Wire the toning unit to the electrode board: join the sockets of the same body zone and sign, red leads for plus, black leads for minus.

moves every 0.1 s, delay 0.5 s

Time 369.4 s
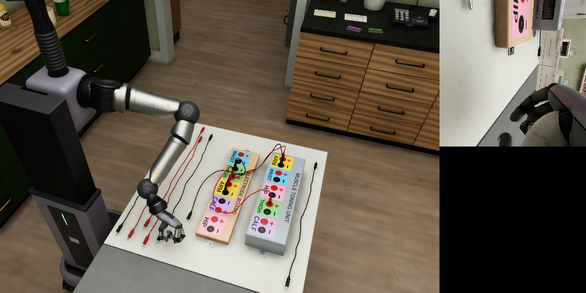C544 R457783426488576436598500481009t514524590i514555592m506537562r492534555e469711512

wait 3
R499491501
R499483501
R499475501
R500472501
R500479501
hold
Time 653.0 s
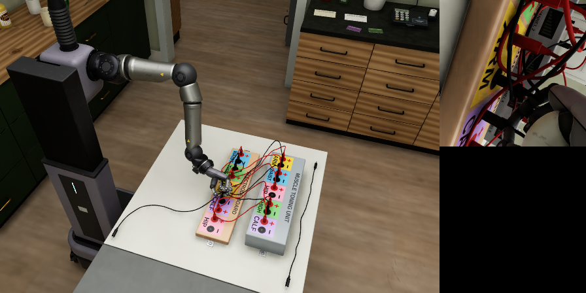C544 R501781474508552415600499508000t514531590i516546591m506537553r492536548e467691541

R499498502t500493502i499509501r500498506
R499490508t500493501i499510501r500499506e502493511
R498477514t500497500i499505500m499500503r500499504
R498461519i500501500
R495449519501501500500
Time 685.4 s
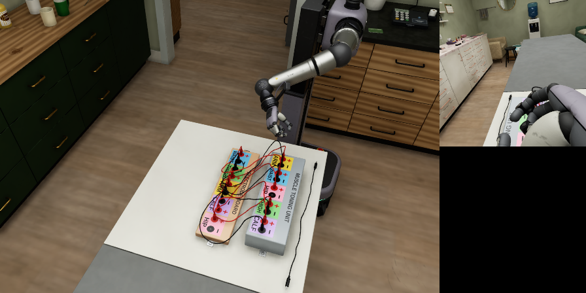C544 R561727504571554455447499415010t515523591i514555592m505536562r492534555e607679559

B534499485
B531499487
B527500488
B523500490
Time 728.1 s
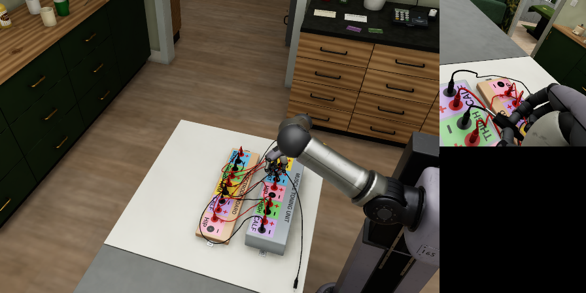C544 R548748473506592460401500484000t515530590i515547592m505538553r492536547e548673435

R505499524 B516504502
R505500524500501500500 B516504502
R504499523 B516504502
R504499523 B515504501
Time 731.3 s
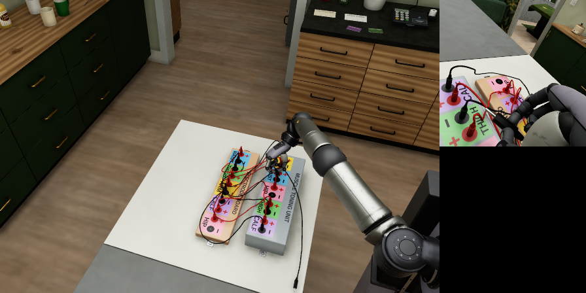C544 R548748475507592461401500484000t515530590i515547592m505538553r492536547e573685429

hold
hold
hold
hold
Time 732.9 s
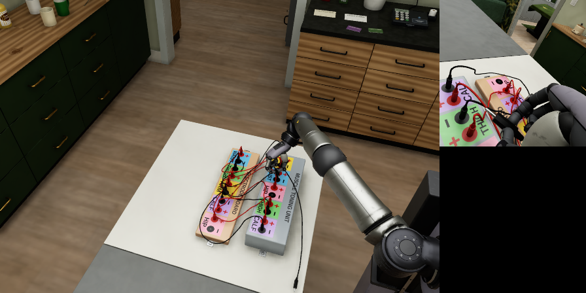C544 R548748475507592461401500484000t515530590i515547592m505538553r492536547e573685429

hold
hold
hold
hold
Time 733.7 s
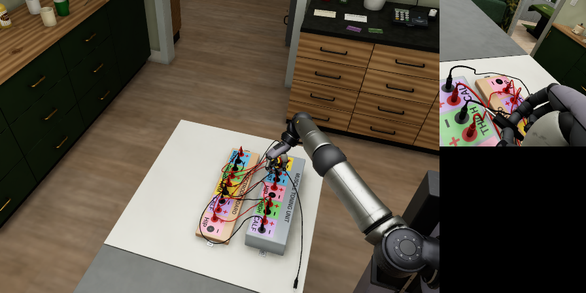C544 R548748475507592461401500484000t515530590i515547592m505538553r492536547e573685429

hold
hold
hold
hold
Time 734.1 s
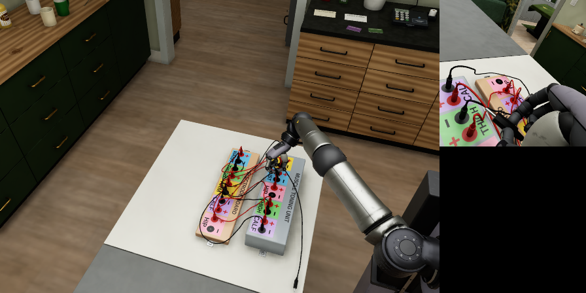C544 R548748475507592461401500484000t515530590i515547592m505538553r492536547e573685429

R502497497506501501500
R504495495512501501500
R505493493518502501500
R506493491521502501500
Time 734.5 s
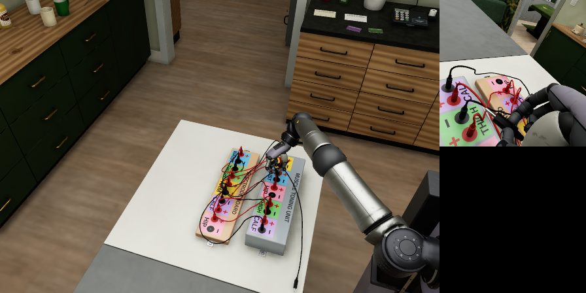C544 R548748475507592461401500484000t515530590i515547592m505538553r492536547e573685429

R507494492523503501500
R507496492524503501500
R507498493524502501500
R506501493524502501500
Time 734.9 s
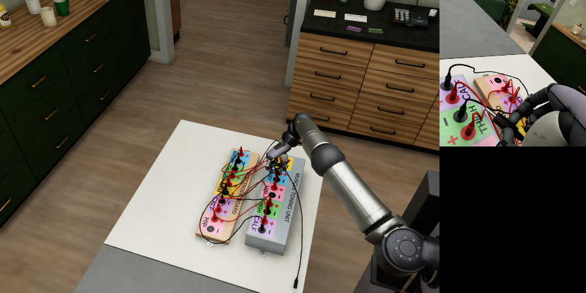C544 R549747475506594465401500484000t515530590i515547592m505538553r492536547e571682427

R504503495524502501500e472505470
R503505496524503501500
R502505497524503501500
R501506497524503502500
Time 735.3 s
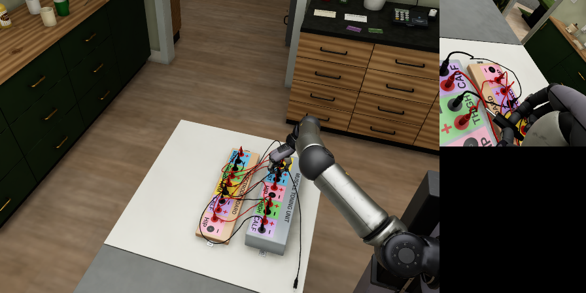C544 R550746474503599489401502487000t515530590i515547592m505538553r492536547e559675417

R501506498524503502500e476527470
R502506499525503502500
R502506500525503501500
R501506499525503501500
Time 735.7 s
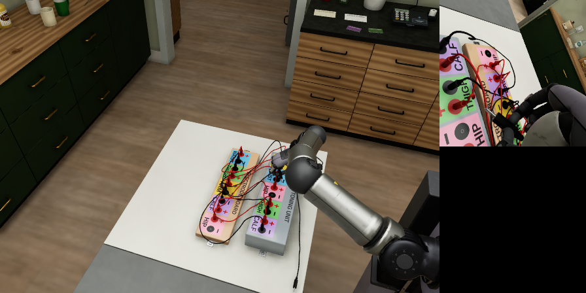C544 R551747473502599516401504491000t515530590i515547592m505538553r492536547e550676407

R499506498524502501500
R498507497524502501500
R498507498524502501500
R499507498524503501500
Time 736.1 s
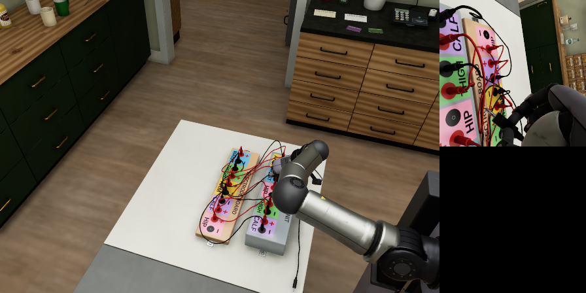C544 R551749474501591542400503495000t515530590i515547592m505538553r492536547e542684397

R499507498523503501500
R499508499521503501500
R497511499518502501500
R496513500513502501500
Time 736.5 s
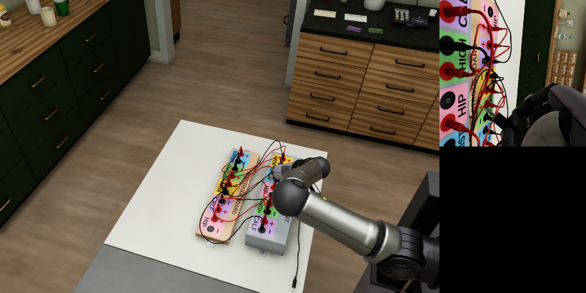C544 R551750475501576565400503499000t515530590i515547592m505538553r492536547e541679393

R494517501508501501500
R493518501
R495514501502500500500
hold
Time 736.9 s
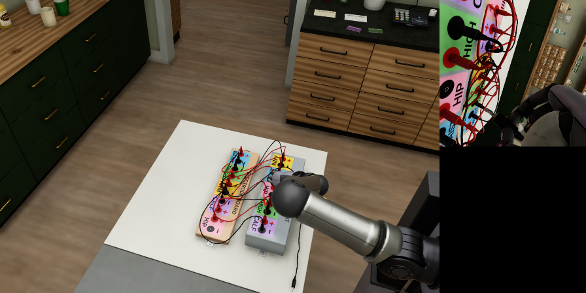C544 R550752475503557582400501502000t515530590i515547592m505538553r492536547e541679392

hold
R500500499
hold
hold
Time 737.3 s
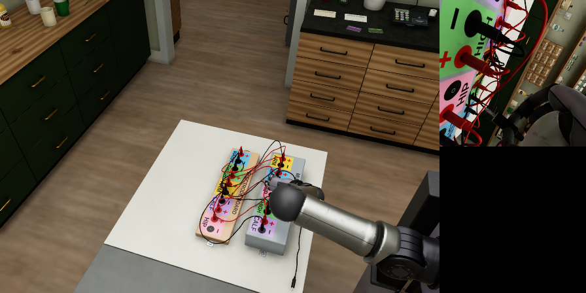C544 R548757476503547588400500504000t515530590i515547592m505538553r492536547e540684393

hold
hold
R501498499
hold
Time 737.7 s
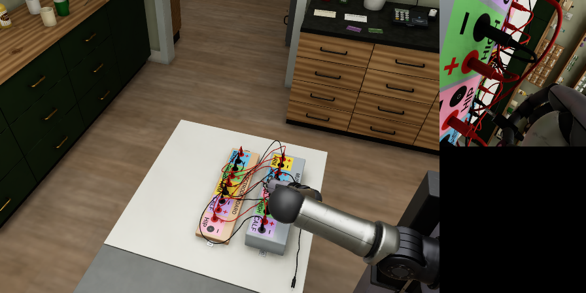C544 R547760476503547588400500504000t515530590i515547592m505538553r492536547e540686393

hold
hold
hold
R500499498
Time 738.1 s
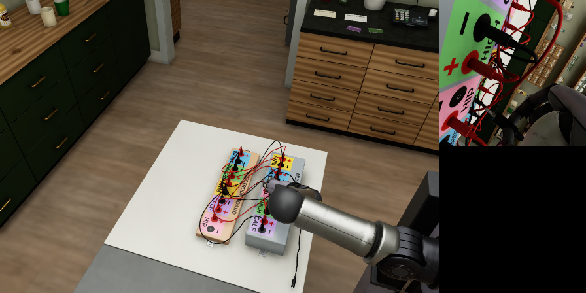C544 R547760476503547588400500504000t515530590i515547592m505538553r492536547e540686393

hold
hold
hold
hold
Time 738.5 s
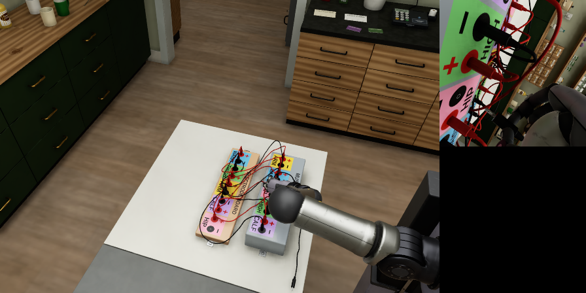C544 R547759476503547588400500504000t515530590i515547592m505538553r492536547e540686393

hold
hold
hold
hold
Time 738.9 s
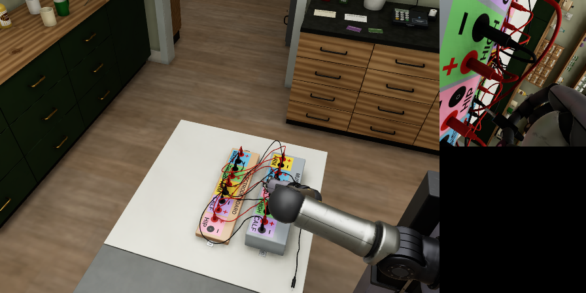C544 R547759476503547588400500504000t515530590i515547592m505538553r492536547e540686393

hold
hold
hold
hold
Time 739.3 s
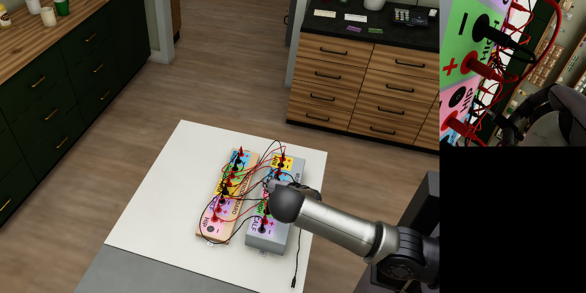C544 R547759476503547588400500504000t515530590i515547592m505538553r492536547e540686393

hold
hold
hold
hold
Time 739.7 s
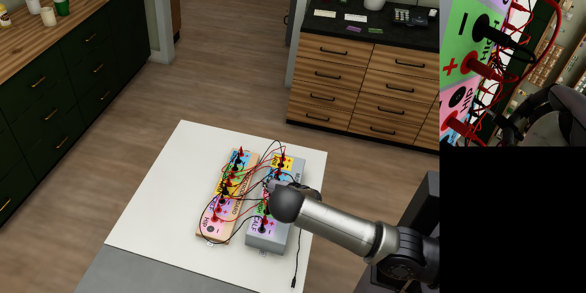C544 R547759476503547588400500504000t515530590i515547592m505538553r492536547e540686393

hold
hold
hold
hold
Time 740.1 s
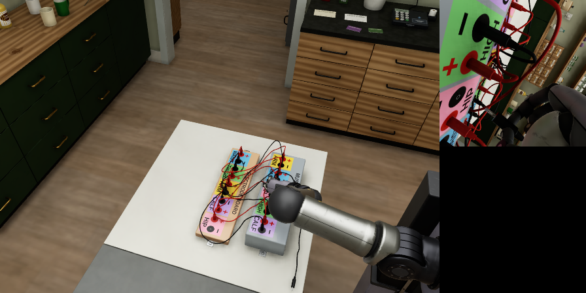C544 R547759476503547588400500504000t515530590i515547592m505538553r492536547e540686393

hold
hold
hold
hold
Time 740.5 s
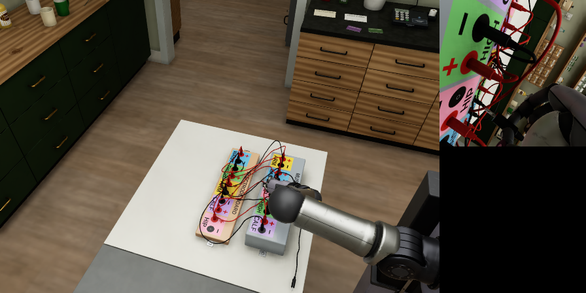C544 R547759476503547588400500504000t515530590i515547592m505538553r492536547e540686393

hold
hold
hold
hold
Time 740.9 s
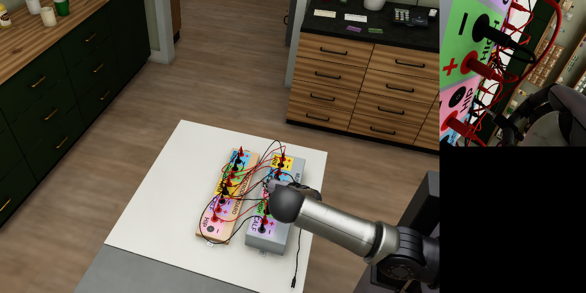C544 R547759476503547588400500504000t515530590i515547592m505538553r492536547e540686393

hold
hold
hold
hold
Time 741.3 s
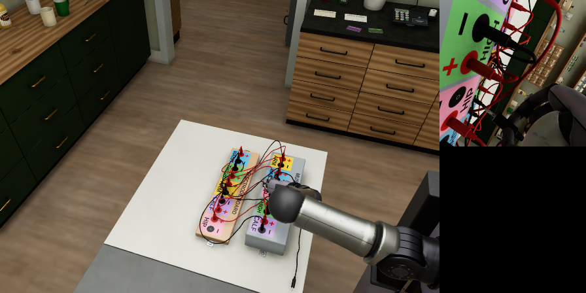C544 R547759476503547588400500504000t515530590i515547592m505538553r492536547e540686393

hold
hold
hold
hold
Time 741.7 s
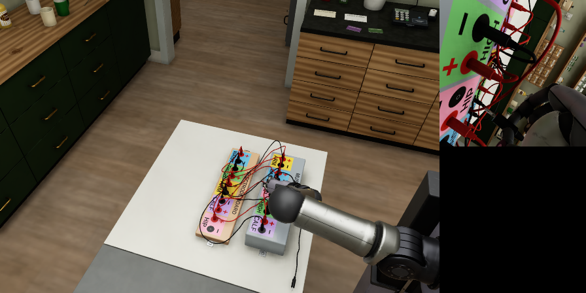C544 R547759476503547588400500504000t515530590i515547592m505538553r492536547e540686393

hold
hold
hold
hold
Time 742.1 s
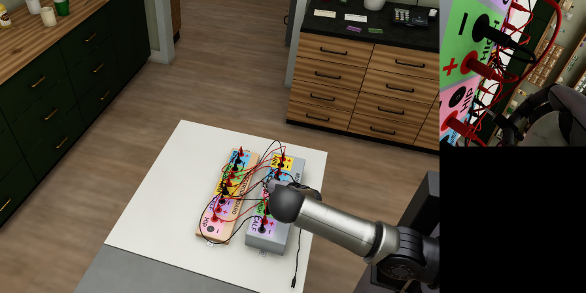C544 R547759476503547588400500504000t515530590i515547592m505538553r492536547e540686393

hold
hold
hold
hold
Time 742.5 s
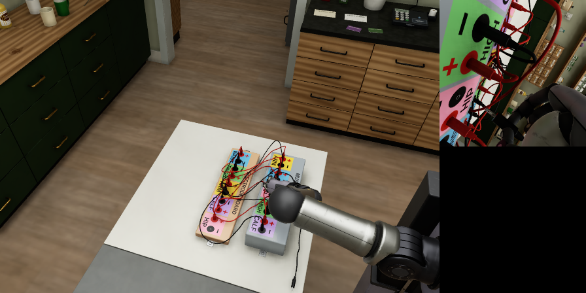C544 R547759476503547588400500504000t515530590i515547592m505538553r492536547e540686393

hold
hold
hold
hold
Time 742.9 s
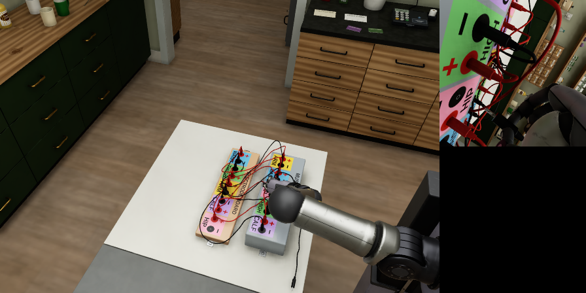C544 R547759476503547588400500504000t515530590i515547592m505538553r492536547e540686393

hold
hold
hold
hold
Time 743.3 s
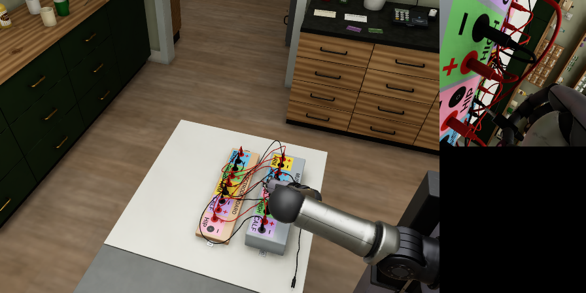C544 R547759476503547588400500504000t515530590i515547592m505538553r492536547e540686393

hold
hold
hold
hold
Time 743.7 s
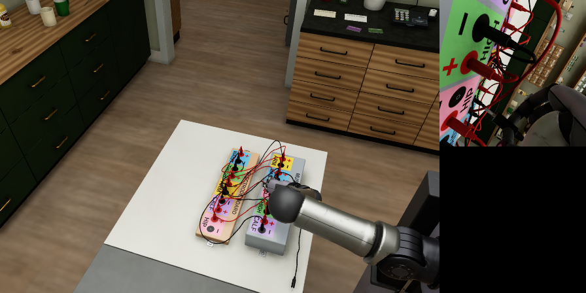C544 R547759476503547588400500504000t515530590i515547592m505538553r492536547e540686393

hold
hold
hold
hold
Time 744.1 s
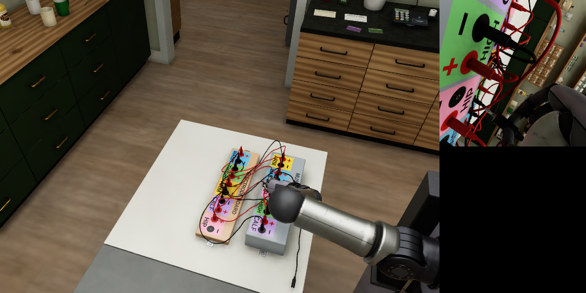C544 R547759476503547588400500504000t515530590i515547592m505538553r492536547e540686393

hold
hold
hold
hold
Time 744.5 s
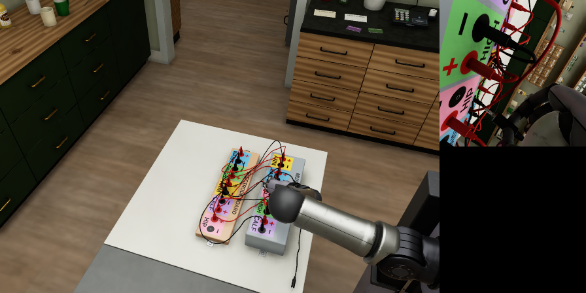C544 R547759476503547588400500504000t515530590i515547592m505538553r492536547e540686393

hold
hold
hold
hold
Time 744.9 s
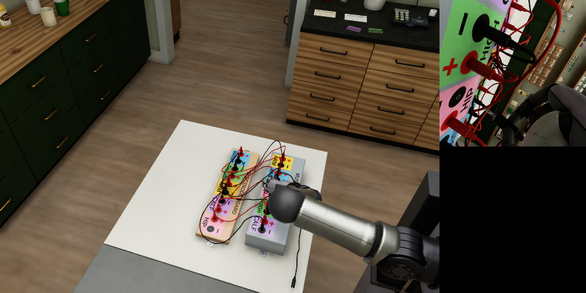C544 R547759476503547588400500504000t515530590i515547592m505538553r492536547e540686393

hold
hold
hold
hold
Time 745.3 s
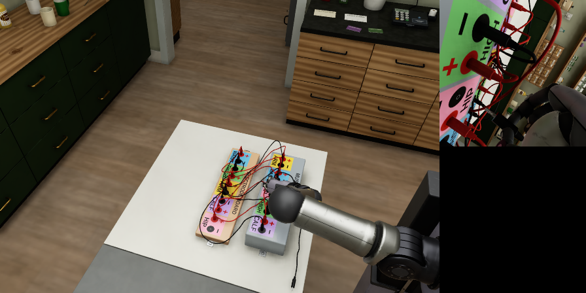C544 R547759476503547588400500504000t515530590i515547592m505538553r492536547e540686393

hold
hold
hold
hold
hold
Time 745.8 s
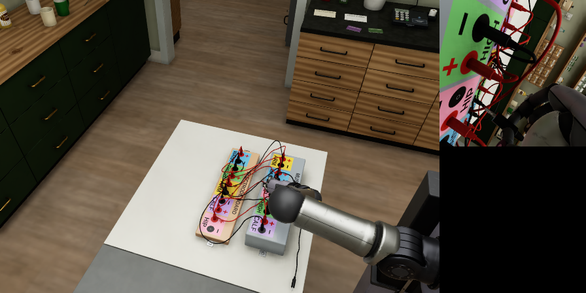C544 R547759476503547588400500504000t515530590i515547592m505538553r492536547e540686393

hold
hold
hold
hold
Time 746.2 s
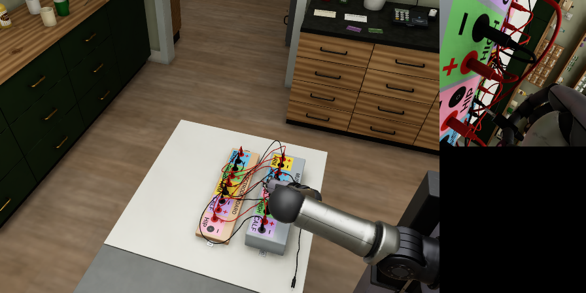C544 R547759476503547588400500504000t515530590i515547592m505538553r492536547e540686393

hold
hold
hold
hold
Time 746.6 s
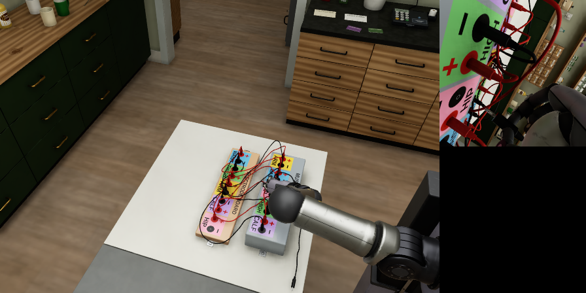C544 R547759476503547588400500504000t515530590i515547592m505538553r492536547e540686393

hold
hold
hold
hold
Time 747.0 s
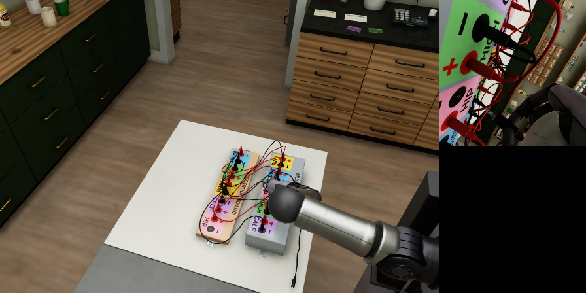C544 R547759476503547588400500504000t515530590i515547592m505538553r492536547e540686393

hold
R499505501501499497500
R497511504501498494500
R496516505501498492500
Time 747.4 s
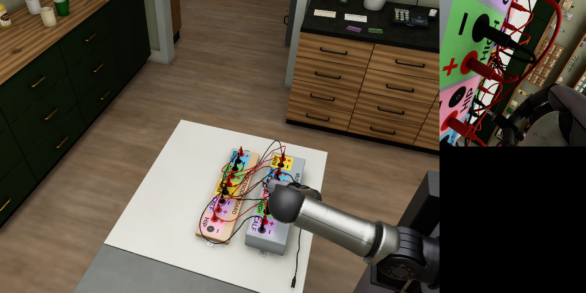C544 R547759476503547588400500504000t515530590i515547592m505538553r492536547e540686393

R497516504501498492500
R498514502502499493500
R499510500501499495500
R500506499501499497500
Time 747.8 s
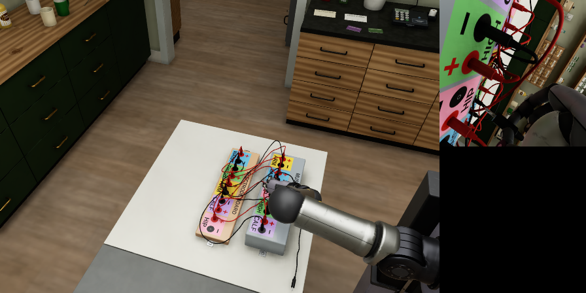C544 R547760476504546589400502503000t515530590i515547592m505538553r492536547e540686393

hold
hold
hold
hold
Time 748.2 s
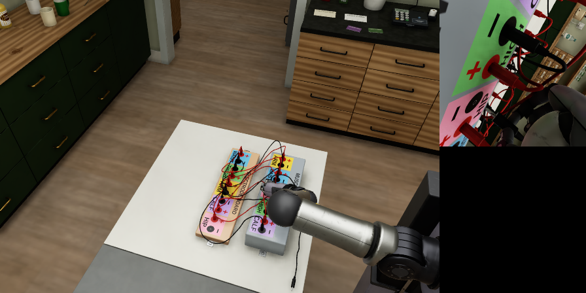C544 R546765478506545589401510502000t515530590i515547592m505538553r492536547e539690394

hold
hold
hold
hold
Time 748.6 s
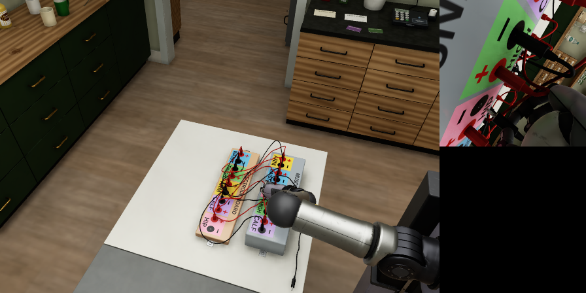C544 R546767478506544590401512501000t515530590i515547592m505538553r492536547e539691394

hold
hold
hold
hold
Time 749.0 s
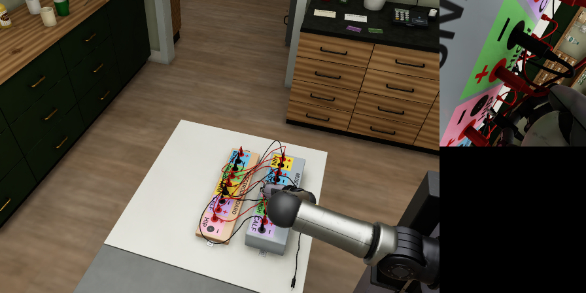C544 R546767478506544590401512501000t515530590i515547592m505538553r492536547e539691394

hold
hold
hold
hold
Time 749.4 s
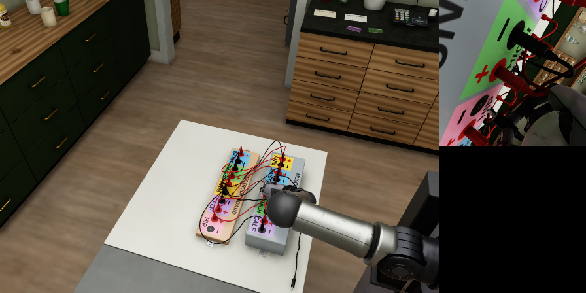C544 R546767478506544590401512501000t515530590i515547592m505538553r492536547e539691394

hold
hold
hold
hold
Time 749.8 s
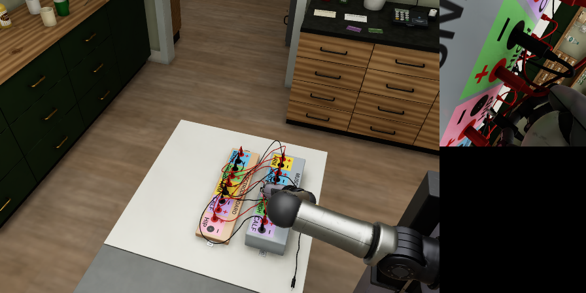C544 R546767478506544590401512501000t515530590i515547592m505538553r492536547e539691394

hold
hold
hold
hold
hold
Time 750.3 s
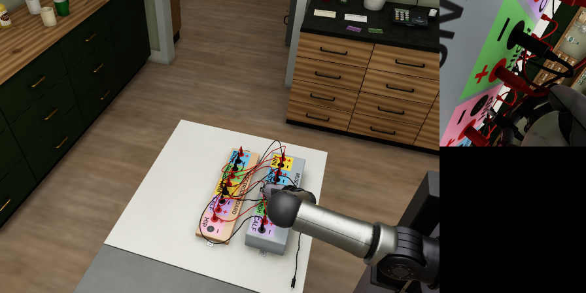C544 R546767478506544590401512501000t515530590i515547592m505538553r492536547e539691394

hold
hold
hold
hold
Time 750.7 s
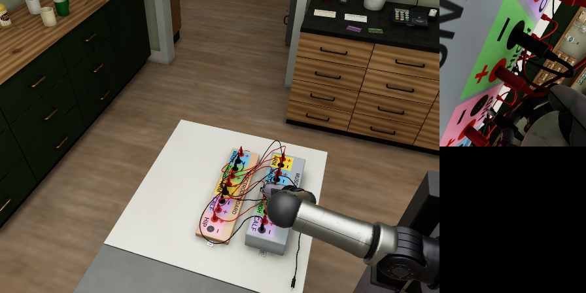C544 R546767478506544590401512501000t515530590i515547592m505538553r492536547e539691394

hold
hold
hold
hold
